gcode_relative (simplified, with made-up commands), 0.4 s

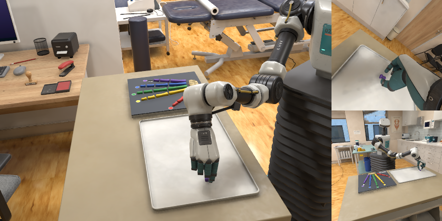R 656 -27 832, 0 -1 -100, 58 81 -1, 11, tips 15 28 124, 15 65 126, 6 44 74, -10 40 66, -21 39 59. Base. Camera 1148 429 1458, -52 -68 -52, -77 63 -6

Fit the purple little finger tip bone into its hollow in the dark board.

G91 G1 X0.6 Y-0.1 Z-6.3 A0.0 B0.0 C0.0 S11.0
